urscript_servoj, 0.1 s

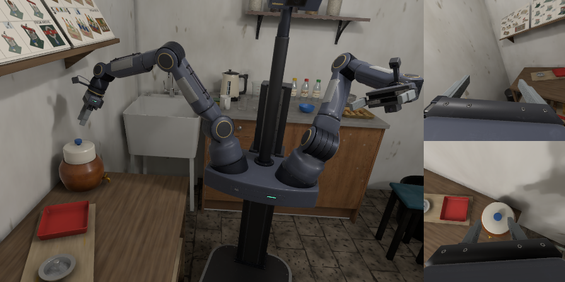R joints 49 18 -45 74 40 55 121, 195 -761 314, 35 -34 -87, -71 -71 -1, 58. L joints 9 -37 -19 118 57 61 67, 320 282 567, 83 -55 -7, -53 -74 -41, 110. Torso joints 575. Base. Camera 1146 65 756, -88 -24 -41, -28 96 6
servoj([0.8590, 0.3130, -0.7849, 1.2947, 0.6938, 0.9605, 2.1123]) # right
rq_move(120) # right
servoj([0.1584, -0.6531, -0.3363, 2.0550, 0.9862, 1.0614, 1.1607]) # left
rq_move(0) # left
set_torso([0.575])
set_base([0.000, 0.000, 0.0000])

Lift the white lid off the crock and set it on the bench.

servoj([0.8869, 0.3675, -0.7655, 1.3014, 0.7441, 0.9033, 2.0831]) # right
set_base([0.000, 0.000, 0.0007])
